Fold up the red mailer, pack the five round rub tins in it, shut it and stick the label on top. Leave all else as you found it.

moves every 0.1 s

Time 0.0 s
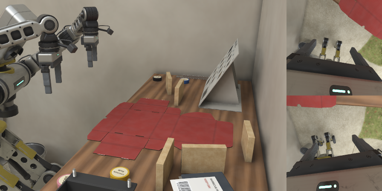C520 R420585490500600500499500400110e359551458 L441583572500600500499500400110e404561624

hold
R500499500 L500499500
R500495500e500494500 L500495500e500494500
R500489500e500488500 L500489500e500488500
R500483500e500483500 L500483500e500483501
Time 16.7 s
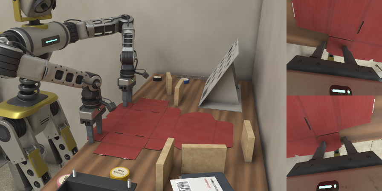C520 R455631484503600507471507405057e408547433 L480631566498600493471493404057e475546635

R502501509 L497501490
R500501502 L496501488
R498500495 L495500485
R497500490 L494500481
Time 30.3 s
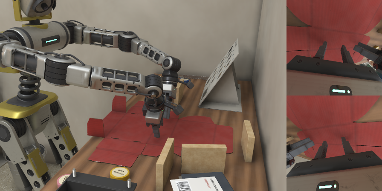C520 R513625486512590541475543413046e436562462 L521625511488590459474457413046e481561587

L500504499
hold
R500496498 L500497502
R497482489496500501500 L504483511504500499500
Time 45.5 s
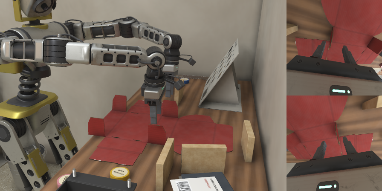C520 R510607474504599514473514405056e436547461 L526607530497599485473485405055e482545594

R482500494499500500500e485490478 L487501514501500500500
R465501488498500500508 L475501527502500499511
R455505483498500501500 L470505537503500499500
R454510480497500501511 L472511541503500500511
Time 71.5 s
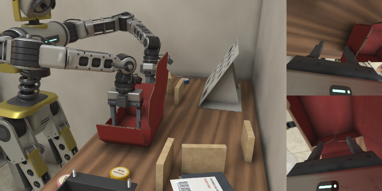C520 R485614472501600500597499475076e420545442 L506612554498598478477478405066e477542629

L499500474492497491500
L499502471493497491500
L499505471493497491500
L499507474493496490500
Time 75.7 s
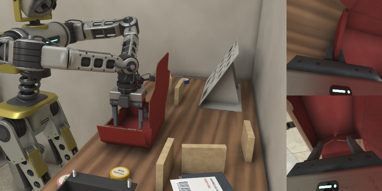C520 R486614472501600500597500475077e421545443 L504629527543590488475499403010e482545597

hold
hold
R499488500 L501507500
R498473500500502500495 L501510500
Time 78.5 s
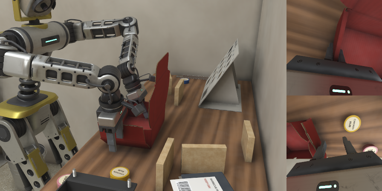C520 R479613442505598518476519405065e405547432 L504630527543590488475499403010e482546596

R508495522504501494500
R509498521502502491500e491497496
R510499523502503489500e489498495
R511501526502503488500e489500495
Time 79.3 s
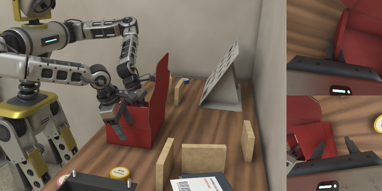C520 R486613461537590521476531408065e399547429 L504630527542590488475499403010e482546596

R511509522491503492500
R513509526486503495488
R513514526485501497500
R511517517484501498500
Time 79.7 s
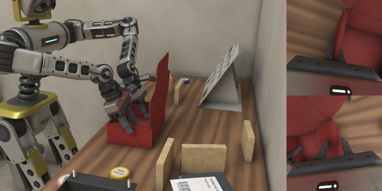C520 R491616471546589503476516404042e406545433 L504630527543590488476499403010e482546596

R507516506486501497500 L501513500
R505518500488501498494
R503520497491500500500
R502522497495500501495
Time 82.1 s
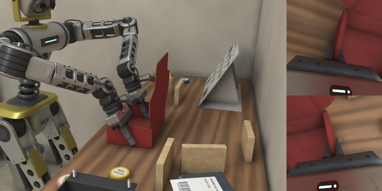C520 R491628468549587488475500403009e413549437 L504630527542590488476499403010e482546596

R501519499500500502508
R501523499
R501524499
R501526499
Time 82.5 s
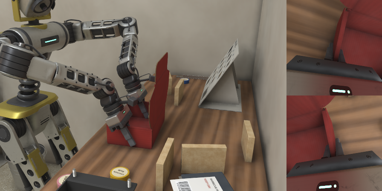C520 R491629469546588488475499403010e414549437 L504630527542590488476499403010e482546596

R502528498
R502529498
hold
hold
R502528498500500498516 L501513500499500498516
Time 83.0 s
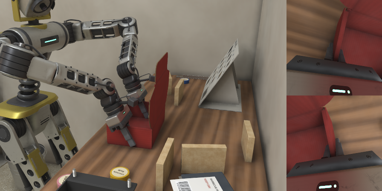C520 R491629469546588488475500403010e414550437 L504630527542590488476499403010e482546596

hold
hold
hold
R500522497498501498504 L499508501500500498504
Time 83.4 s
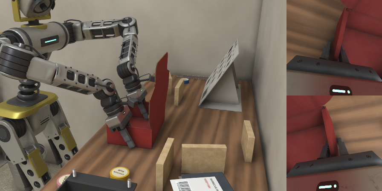C520 R491630469545589490476501403026e414550437 L504630527542590488476498403026e482546596

R496514498 L495500502e500495501
R489501500497501497504 L488486504500500498504e499485505
R481484502 L483470505e498478509
R482466501498501496505 L484457505500500497505e496472512
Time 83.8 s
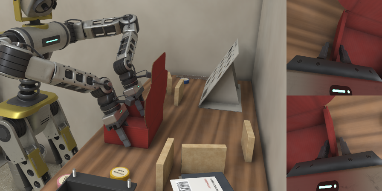C520 R486628470544589489475500403034e411548435 L500624528543590488476498403034e482541599

R490453500 L490451506e494468513
R494455492500501500508 L496458516500498500505
R495460478501501503500 L502473534500495502500
R495469466501502505509e477485492 L506490547500493503503
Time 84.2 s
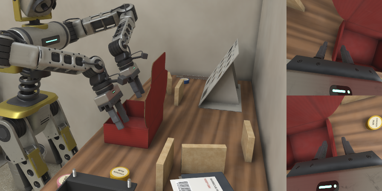C520 R483609466544589488474500403047e402540432 L497607536544589489479498402044e479531609

R496477459502502506500e480489494 L508500552500493503500
R497487455502502507509 L508505553500493502503
R496498453502503508500 L508507553500492502500e487506545
R496509454502503507508 L508506552500492503504e483505546
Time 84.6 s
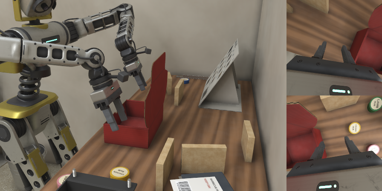C520 R481602447535593490471500404065e395537429 L500608559541591493490497401050e475532630

R496520455502502507500 L508506553500492503500e480510545
R496527457502502507507 L508506553500492503503e477516545
R497528459502502507500 L509506553500492502500e474522545
R497522469501502505500 L509506553501492502504e472523541
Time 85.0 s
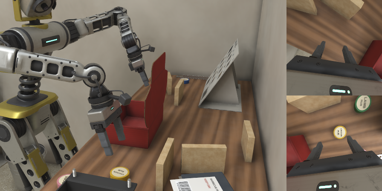C520 R479612429525597492468501405080e396542428 L504610581538592497501496400057e465538650

R499511485 L508506553501492503500
L508506553500492503503
L508505553500492502500
L508506553500492502503
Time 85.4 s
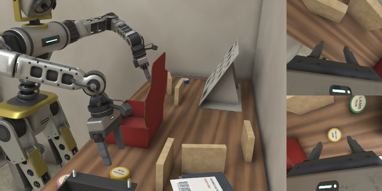C520 R479615425523597492467500406080e396543429 L507612604535594501513497401064e451546664

L508505553500492502500
L508505553501492503504
L508505553501492503500
L508506552500492502503
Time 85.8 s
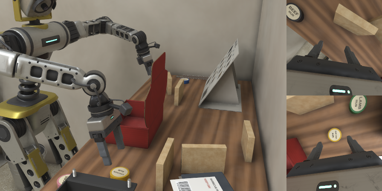C520 R479615425523597492467500406080e396543429 L511614627530595505524498403071e440552670

L508506552500492502500
L508506553500492502503
L508505553500492502500
L507505553500492502503
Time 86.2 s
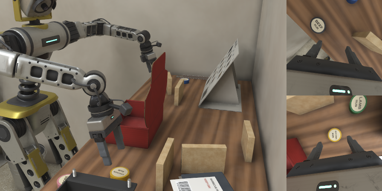C520 R479615425523597492467500406080e396543429 L514616649527596508536498407077e433555673

L508505552500493503500
L506504541501494502500
L503502520
hold
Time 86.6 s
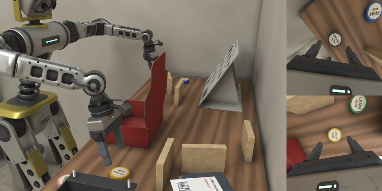C520 R479615425523597492467500406080e396543429 L516618666523597510543499410080e433555673

hold
hold
hold
hold
R499500500 L499499500
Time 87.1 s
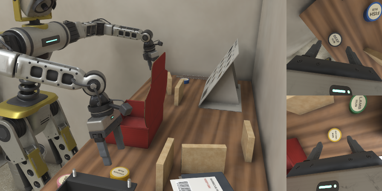C520 R479615425523597492467500406080e396543429 L516618666523597511543500410080e433555673

hold
R499499500 L499499501
hold
hold
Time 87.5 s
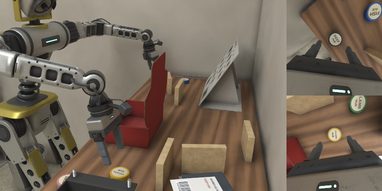C520 R479614425523597492467500406080e396543428 L516617666523597511543500410080e433555673

R504519498 L505519501
R509536496500500500494 L509536502500500500494
R510540496 L510539503
R508530497 L507529503
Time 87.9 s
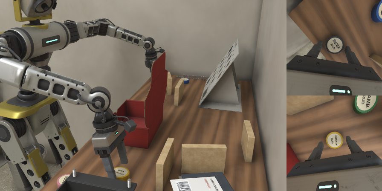C520 R482627424523597492467500406074e401549430 L519630667523597511543500410074e438554671

R503516499 L503516502
R501505500 L501508501
hold
R501500501500500500460 L501508501499500500460
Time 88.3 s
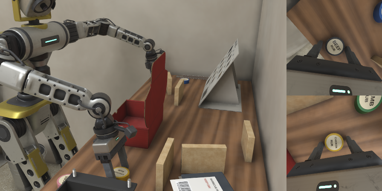C520 R482630424523597492467500406073e402551430 L519631667523597511543500410074e440554670

R501500500500500500460 L501508501499500500460
R501500500500500500460 L501508501499500500460
R502500501500500501490 L501508499499500500490
R501500501500500501490 L501508499499500500490
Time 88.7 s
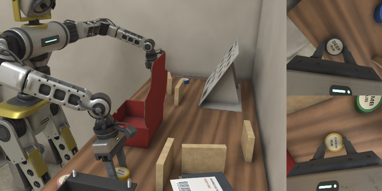C520 R482630424523597493467501406054e402551430 L519631667523597511544500410055e440554670

R501500501499500500490 L501508499499500500490
hold
hold
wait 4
R503500501
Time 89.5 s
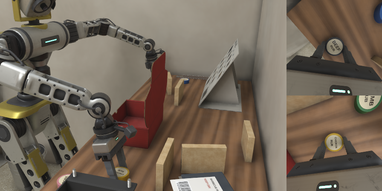C520 R482630424523597492467500406054e402551430 L519631667523597511544500410055e440554670

hold
hold
hold
R501479505e497488499 L499488494499502500500
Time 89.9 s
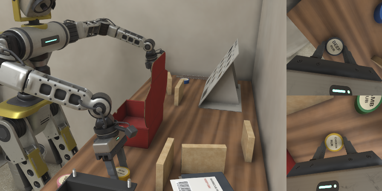C520 R482630424523597492467500406054e403551431 L519631667523597511544500410055e440554670

R502459512e495477499 L496470485499505500500
R502458527 L490466471500509499500
R502472540 L484477459501513499500
R504479548501499500500 L483485451501515500500
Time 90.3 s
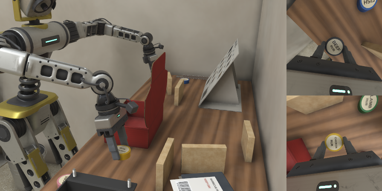C520 R483615434523597491467500406054e401543431 L516620656525596508532500405055e434555673

R504480551 L484488449500515500500
R503481551500499501500e514485510 L487489448500514500500
R504481551500499501500e517485512 L492489447500514500500
R504482551500498500500e517486513 L497489446499513500500
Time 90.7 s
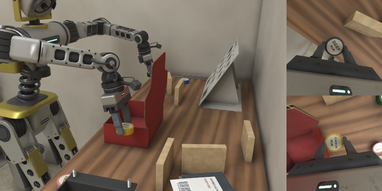C520 R485607456523597492468500405054e407537435 L510615634526596503511500401055e436554672

R504484551e519487515 L499488446499512500500
R504491552501499500500e522490518 L499488446500512500500
R504499553501498500500e525492521 L499488447500512500500
R503506553500497500500e526497522 L499489447500511500500
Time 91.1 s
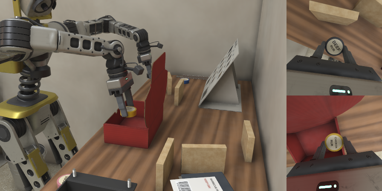C520 R486603478523597493470500404054e416532442 L510610611527596498493500400055e448550666

R504509552500497500500e527501524 L500488447500511500500
R506518546e527506525 L500488446500512500500
R510527537500499500500 L500488446499512500500
R513539520500499500500 L499488447499511499500e528486467
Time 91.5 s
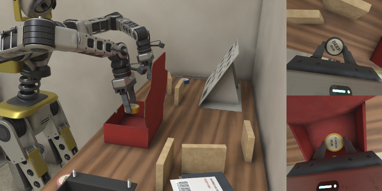C520 R489610498523597493473499404054e428534453 L510605588526596494476500403055e462544654

R514546505 L499490451500510499500e525487467
R509544498 L499493468500507500500e515492479
R504535497501500499510
R501519499 L500499500
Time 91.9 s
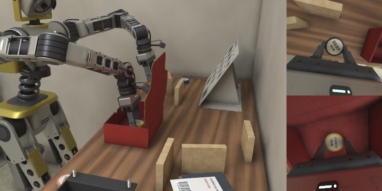C520 R493628499523597494474500404062e433545457 L509602574525596492467500406055e469541645

R500507499
R500501499
hold
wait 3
R499500500
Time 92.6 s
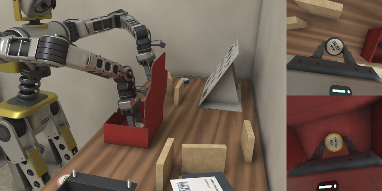C520 R493629499524597494473500404064e433546457 L509602574525596491467500406055e469541645

hold
hold
R500500499
hold
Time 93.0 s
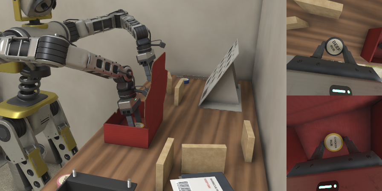C520 R493629499524597494473500404064e433546456 L509602574525596491467500406055e469541645

hold
R494477502 L497503479
R489455501 L494505458500499500500
R487448490499502499500e482469485 L492506447501498500500
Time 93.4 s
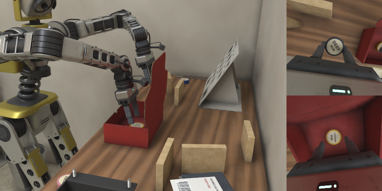C520 R490617499524597494473500404064e430541454 L508603563525596492468500405055e473540638

R486456477499504499503e478471483 L492506447500498500500
R489471462499507499500 L492506448499498500500
R491485449499510499500 L492506449e512497452
R492493442499511499500 L492506448500499500500
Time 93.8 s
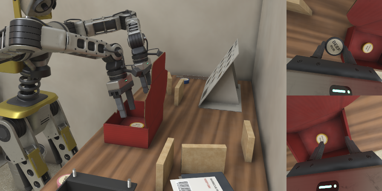C520 R485606481525596489462499407067e419533445 L505606541525596493470500404055e480539617

R493494442498510498504 L493505448500498500500
R493494443498510498500e472500480 L492506449
R493495443498510498500e472501482 L493508450500499500500
R495496443498510497500e474502485 L497516455500499500500
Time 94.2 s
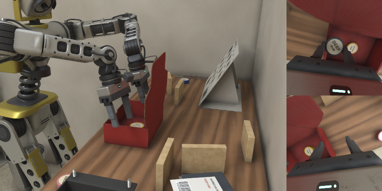C520 R483604456526595483449499414071e407533435 L502609519525597494473501404055e482541595

R497499442498510497504e479505488 L502525463499499500500
R501503443499510498500e485507491 L509537478499499500500
R505507444499509498500e493510494 L513545491
R508512445498509498500e500511497 L511543498
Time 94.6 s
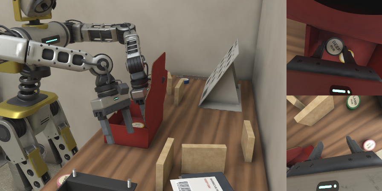C520 R484606432527594478437500422075e400536431 L505626510524597494474500403055e480551582

R510514445498509498503e506511500 L506534500500501500510
R511514445498508498500 L502519501
R511514446499508498500
R512515446499508498500 L501508501500500500500
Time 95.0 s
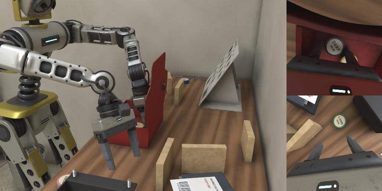C520 R488612408526593473428500431078e404542432 L506630510525597493474500404064e480555581

R511515449498508498500
R508509468
hold
hold
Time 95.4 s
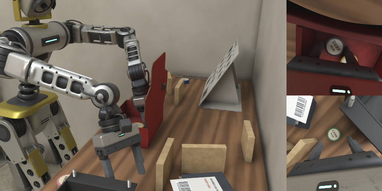C520 R490615397526592471424500434078e409548434 L506630510525597493474500404064e480555581

hold
R502501499500501500500
hold
R504511497
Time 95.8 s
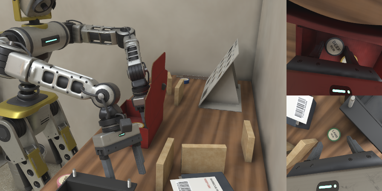C520 R490615397526592470424500435078e409548434 L506630510525597493474500404064e480555581

R509527492
R511536490500500500496
R511534490
R508523492
